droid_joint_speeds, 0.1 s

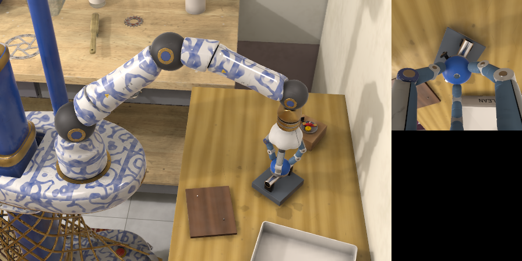R joints -24 46 -31 68 23 73 30, 636 71 985, -1 0 -100, 81 -59 -1, 44, tips 0 -30 147, 27 15 146, -25 15 147. Torso joints 534. Base. Camera 624 -995 2143, -15 69 -71, 98 21 0

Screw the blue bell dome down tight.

[-0.28, 0.26, -0.69, -0.09, 0.57, 0.22, 1.97, 0.79, 0.000, 0.000, 0.000, 0.000, 0.000, 0.000, 0.000, 0.000, 0.000, 0.018, 0.000, 0.000, 0.00]
